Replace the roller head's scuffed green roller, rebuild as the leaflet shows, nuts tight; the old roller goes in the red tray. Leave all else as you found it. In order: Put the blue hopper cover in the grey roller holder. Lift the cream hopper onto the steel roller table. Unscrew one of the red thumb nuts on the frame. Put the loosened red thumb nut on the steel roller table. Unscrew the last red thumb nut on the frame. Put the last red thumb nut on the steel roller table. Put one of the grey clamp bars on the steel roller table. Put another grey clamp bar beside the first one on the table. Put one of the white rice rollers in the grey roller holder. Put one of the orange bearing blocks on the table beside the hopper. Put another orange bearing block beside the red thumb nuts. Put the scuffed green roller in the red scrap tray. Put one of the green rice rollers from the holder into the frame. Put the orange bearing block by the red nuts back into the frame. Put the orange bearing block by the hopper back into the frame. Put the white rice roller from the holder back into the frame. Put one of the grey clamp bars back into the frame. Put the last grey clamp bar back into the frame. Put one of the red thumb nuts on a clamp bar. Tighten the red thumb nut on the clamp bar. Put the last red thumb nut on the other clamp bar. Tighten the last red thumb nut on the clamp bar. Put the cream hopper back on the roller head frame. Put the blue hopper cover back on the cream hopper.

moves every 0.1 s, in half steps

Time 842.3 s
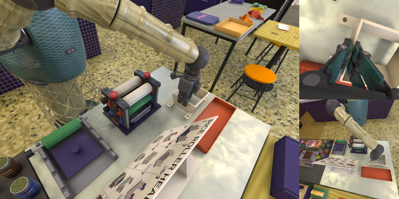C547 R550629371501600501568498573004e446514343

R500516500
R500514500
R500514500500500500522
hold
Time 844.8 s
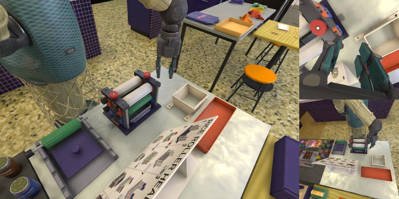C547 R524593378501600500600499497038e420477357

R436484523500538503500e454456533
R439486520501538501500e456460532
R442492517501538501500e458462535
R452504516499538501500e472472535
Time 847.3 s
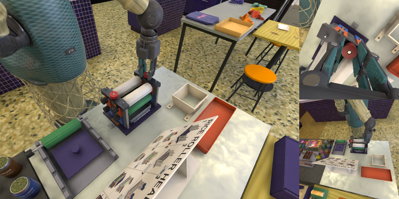C547 R506600385499600499594501465028e412468367

R500500500501394501500
R500500500503394500500e499540404
R500500500503394500500e498546405
R500500500501394501500e500550411
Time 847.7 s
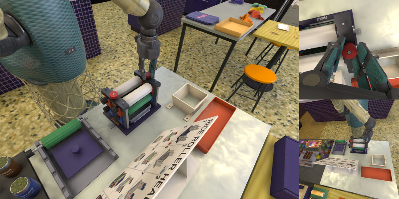C547 R506600385499600499591501542028e412476348

R500500500501394501500
R500500500501394501500e504552424
R500500500501394501500
R500500500501394501500e506556434
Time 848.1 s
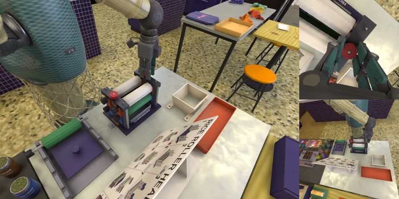C547 R506600385499600499542501591028e413487332

R499502499501394501500
R499502499501394501500e504556444
R499502499501392501500
R499502499501394501500e505554453
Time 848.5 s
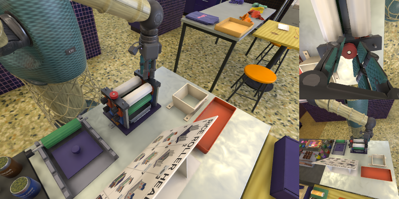C547 R506599385499600499456501590028e414498321

R499502499501394501500
R499502499501392501500e506552461
R499502499501392501500
R499502499501394501500e506550466
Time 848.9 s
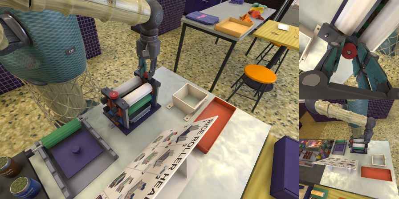C547 R506599385500600499405500531028e415508313

R499502499501396501500
R499502499501394501500e508548473
R499502499501394501500
R499502499501394501500e507544479
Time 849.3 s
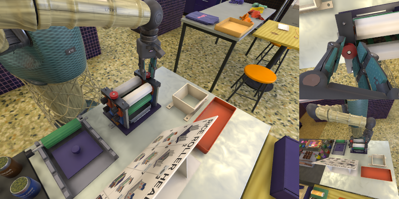C547 R506599385500600499407500464027e416518307

R499504499501394501500
R499504499500394503500e509540483
R499504499499392501500
R499504499500400500510e507536487
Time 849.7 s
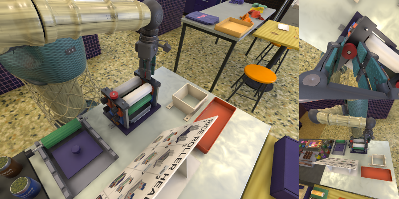C547 R506599385500600500470500405027e418526304

R499504499500438500500
R499502501499478501500
R499500504499496501500
hold
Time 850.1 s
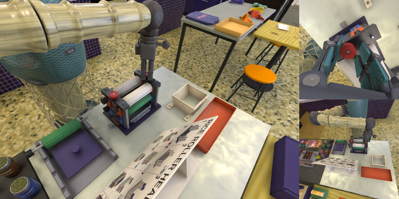C547 R506600384499600499498499400038e418529303

hold
hold
R501498501500544500500e499488504
R500498503500590500500
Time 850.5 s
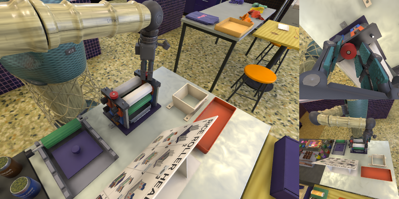C547 R506600384499600500494500400038e418528303

R499498501500608500500e494464514
R499498501500606500500
R500500500500606500500e494464517
R501500501499608501500
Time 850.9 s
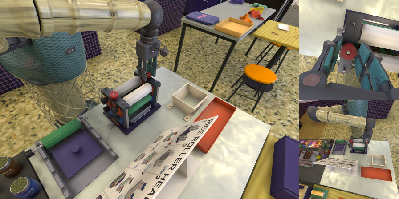C547 R506600384499600500419499441038e417520306

R501498501497608500500e495460521
R500498500499606499500
R500500500500606500500e491460522
R500498500500608500500e492458527
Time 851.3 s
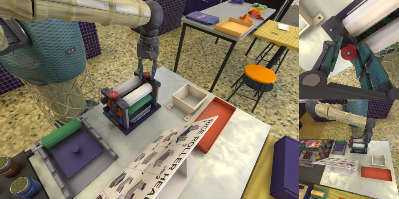C547 R506600384499600500400499508038e415511311

R500498500499608499500
R499498501499606499500e494452534
R500498503500606500500
R500500500500606500500e496454540
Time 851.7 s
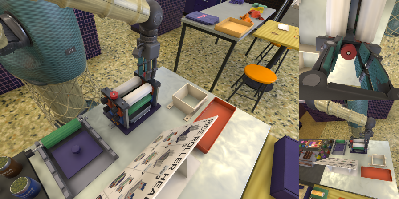C547 R505600385500600499436500577038e414500319

R500500500500608500500
R500498500500608500500e496450548
R500498500500606500500
R500500500500606500500e496450556
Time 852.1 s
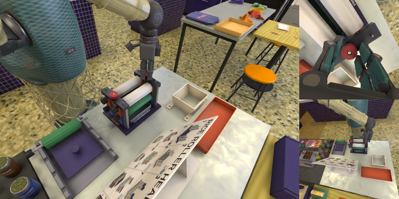C547 R506600384499600500521500598038e413489329

R501498501499606501500e496452562
R501498501499608501500
R499498501499606499500e497450572
R499498501499606499500
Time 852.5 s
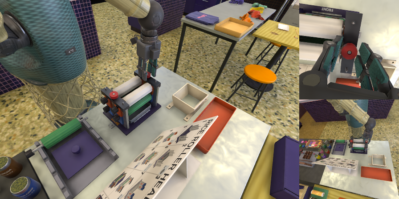C547 R506600384499600500585501553038e412479344

R500498500500608500500e500456581
R500500500500608500500
R501500501500606500500e501466588
R501498501499598499500
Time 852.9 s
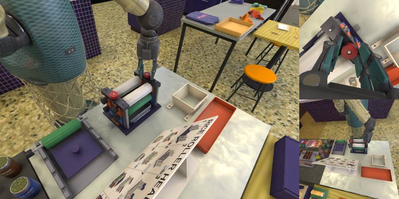C547 R506600384499600500599501485038e412470362

R500498500499562499500e502484554
R500498500500522500500
hold
R499500499500500500462
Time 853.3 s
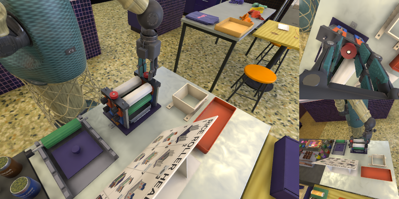C547 R506600384499600500586501449038e412468368

hold
R500500503
hold
hold
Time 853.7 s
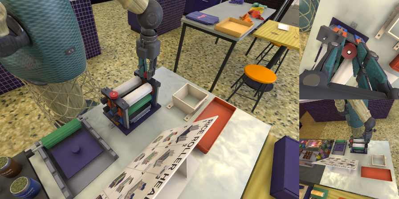C547 R506600385500600500586500449027e412468369

hold
R500500500500452500500
R500502500500406500500e499528418
R500502500501390501500
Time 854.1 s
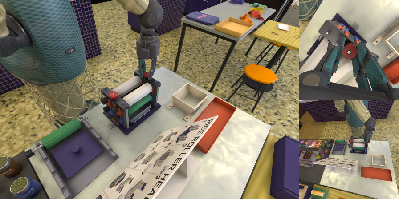C547 R506600385500600499598500480027e412470361

R500502500501388501500e501546400
R500502500501388501500
R500502500501388501500e503554408
R500502500501386501500
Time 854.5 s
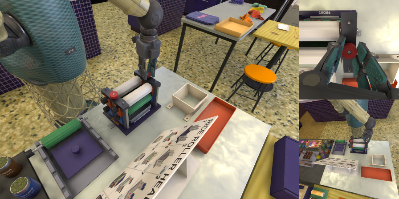C547 R506599385500600499581501559027e412479342

R499502499501386501500e506558419
R499502499501388501500
R499504499501388501500e507562432
R499504499501388501500
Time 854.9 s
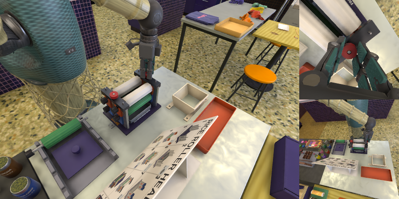C547 R506599385500600499510501599027e413491327

R499504499501388501500e508560445
R499504499501386501500e508560448
R499504499501388501500e508560453
R499504499501388501500
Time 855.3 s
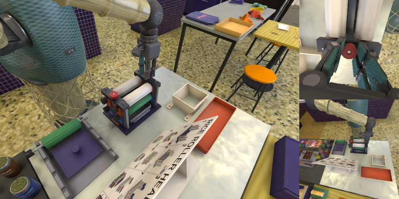C547 R506599385500600499434500575027e414502317

R499504499501386501500e509556461
R499504499501386501500
R499504499501388501500e509552469
R499504499501390501500e509554472
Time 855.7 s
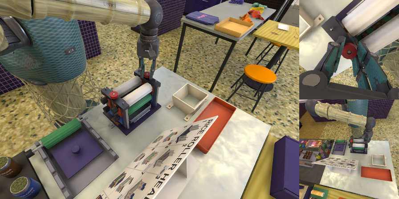C547 R506599385500600499401500512027e416513310

R499504499500392503500
R499506499500392503500e510544479
R499506499500392503500
R499506499501392501500e507542482
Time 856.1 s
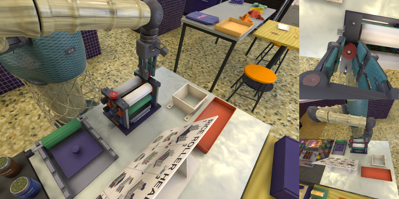C547 R506599385500600500429500430027e417521305

R499506499501392501500e509546483
R499506499500392503500e509544483
R499506499501392501500
R499506499501392501500e507538487
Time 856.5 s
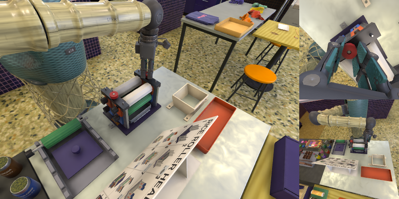C547 R506599385500600500501500400027e418529302

R499506499500392500500e509542489
R499506499501416501510
R499506499501458501500
hold
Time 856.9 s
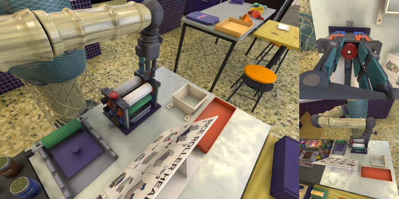C547 R506600384499600500555500416037e419535301

hold
hold
hold
hold
R500500503499544501500e500488506
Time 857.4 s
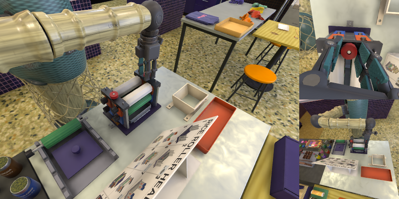C547 R506600384499600500555501417037e419535301

R500500503497588500500
R501498501499604499500e493466510
R500498500499606499500e493470507
R499500499500608500500
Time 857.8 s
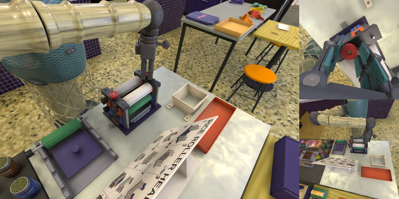C547 R506600385499600499497499400037e418529303

R500500500500606500500e493466513
R500498503500606500500
R499500501500606500500e495466515
R500498500499606499500
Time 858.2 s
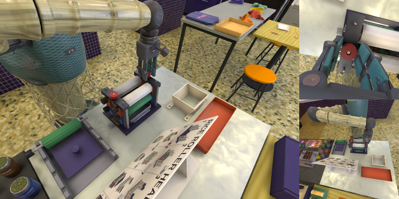C547 R506600384499600500420499439037e417521306

R500498500499608499500e494462520
R501498501500606500500
R500500500500606500500e494460523
R500498500499608501500
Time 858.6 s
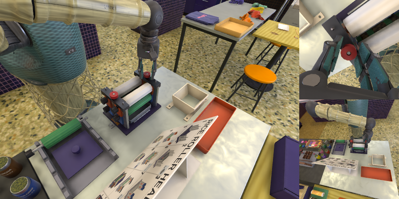C547 R506600384499600500401500515037e415512310

R500498503500608500500e495456530
R501498501499610499500
R500500500500610500500e494454534
R500498500500612500500e494454537
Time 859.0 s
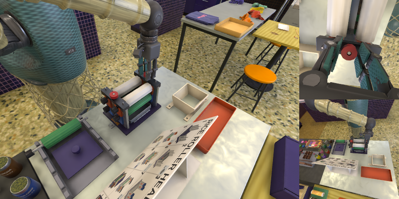C547 R506600384499600499435500576037e414502318

R500498500500612500500
R499498501500612500500e495446549
R500498503500612500500e495448552
R501500501499612501500e496448559
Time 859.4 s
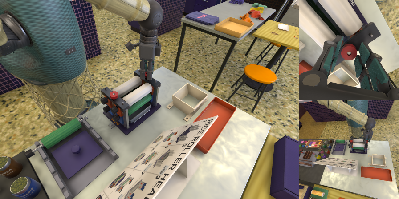C547 R506600385499600500524500597037e413490328

R500500500499612501500
R500498500499610499500e494446569
R499496501499610499500
R500498500500610500500e498452576
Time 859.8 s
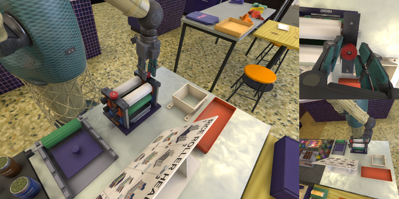C547 R506600384499600500588501548037e412479343

R500500500500612500500e501456582
R500500500500612500500
R500498500500612500500e502464595
R501498501497590500500
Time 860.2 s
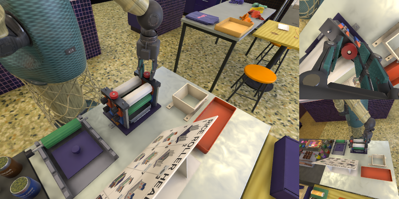C547 R506600384499600500594501466037e412470362

R500500500497546500500e502488540
R500500500500512500500
hold
R500500500500498500463
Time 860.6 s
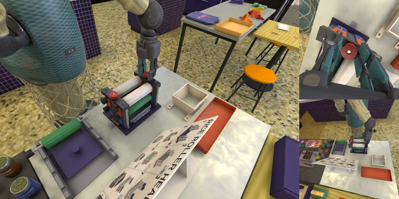C547 R506600384499600500585501447037e412468367

hold
hold
hold
hold
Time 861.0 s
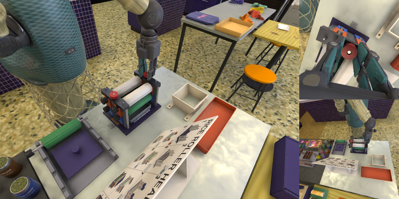C547 R506600385499600499585501448029e412468367

hold
R500500500500454500500
R500500500500408500500e496528421
R500500500501390501500
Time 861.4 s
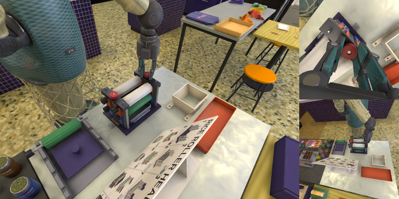C547 R506600385499600499599500488029e412471360

R500500500501388501500e499544404
R500500500501388501500
R500500500501388501500e503554411
R499500501501388501500
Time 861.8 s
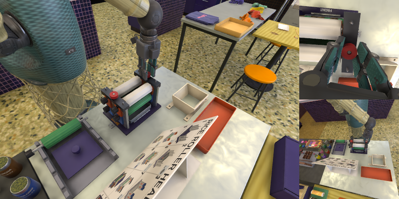C547 R506600385500600499582501557029e412480341

R499502501501388501500e506558422
R499502501500390503500
R497502500500390503500e508560437
R497502500500390503500
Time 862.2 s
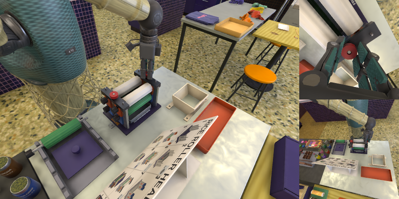C547 R506599385500600499503501600029e413492326

R497502500500390503500e508558448
R497502500500390503500
R499502499501390501500e509554458
R499502499501388501500e509554461
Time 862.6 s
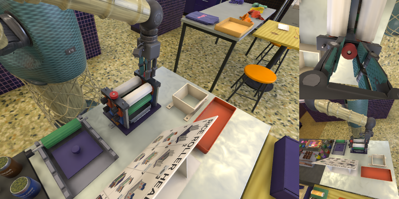C547 R506599385500600500429500570029e414503316

R499502499500390503500e508552465
R499502499500388503500
R499502499501388501500e508550470
R499504499501392501500
